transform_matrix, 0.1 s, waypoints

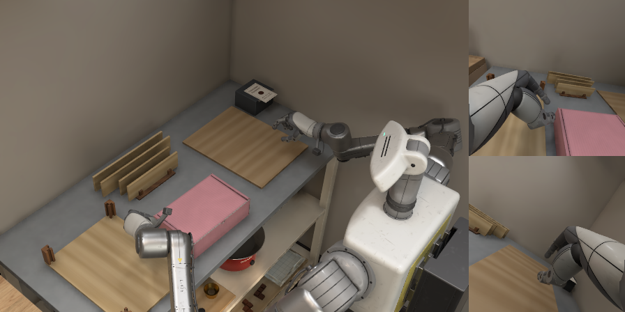R 645 -401 143, 64 5 -76, 76 1 65, 20, tips 14 26 134, 16 77 136, 7 47 80, -11 44 72. L 679 202 170, 17 -72 -67, -98 -22 -1, 10, tips 16 -32 134, 17 -70 136, 7 -47 80, -11 -43 71. Base. Camera -221 997 1501, 45 -59 -67, -78 -63 4
right matrix: -0.042 0.764 0.644 0.645 0.999 0.014 0.049 -0.401 0.028 0.645 -0.763 0.143; gripper: 0.020; thumb: 0.014 0.026 0.134; index: 0.016 0.077 0.136; middle: 0.007 0.047 0.080; ring: -0.011 0.044 0.072
left matrix: 0.141 -0.976 0.167 0.679 -0.657 -0.219 -0.721 0.202 0.741 -0.008 -0.672 0.170; gripper: 0.010; thumb: 0.016 -0.032 0.134; index: 0.017 -0.070 0.136; middle: 0.007 -0.047 0.080; ring: -0.011 -0.043 0.071
base: 0.000 0.000 0.000

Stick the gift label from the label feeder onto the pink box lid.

right matrix: -0.029 0.767 0.641 0.673 0.999 0.007 0.037 -0.451 0.024 0.642 -0.766 0.137; thumb: 0.014 0.025 0.134; index: 0.016 0.076 0.136; middle: 0.006 0.048 0.080
left matrix: 0.136 -0.978 0.161 0.679 -0.656 -0.211 -0.724 0.202 0.742 -0.008 -0.670 0.169; gripper: 0.011; thumb: 0.015 -0.032 0.134; index: 0.017 -0.071 0.135; middle: 0.007 -0.047 0.081
base: -0.001 0.000 0.001
